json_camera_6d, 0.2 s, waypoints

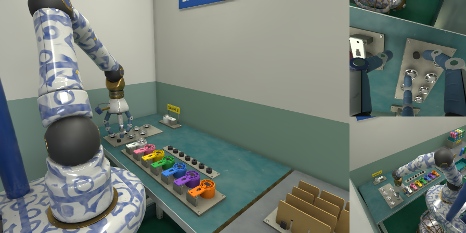R -234 64 911, 1 95 31, -37 -29 88, 65, tips 0 -40 147, 35 20 147, -35 20 147. Base. Camera 416, -1 -95 -32
{"arm": {"position": [-0.234, 0.064, 0.911], "rotation": [-0.929, 0.129, -0.346, -0.369, -0.288, 0.884], "gripper": 0.065, "thumb": [0.000, -0.040, 0.147], "index": [0.035, 0.020, 0.147], "middle": [-0.035, 0.020, 0.147]}, "base": [0.000, 0.000, 0.000]}

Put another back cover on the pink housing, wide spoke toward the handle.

{"arm": {"position": [-0.265, 0.057, 0.949], "rotation": [-0.862, 0.171, -0.477, -0.507, -0.274, 0.817], "gripper": 0.065, "thumb": [0.000, -0.040, 0.147], "index": [0.035, 0.020, 0.147], "middle": [-0.035, 0.020, 0.147]}, "base": [0.000, 0.000, 0.000]}
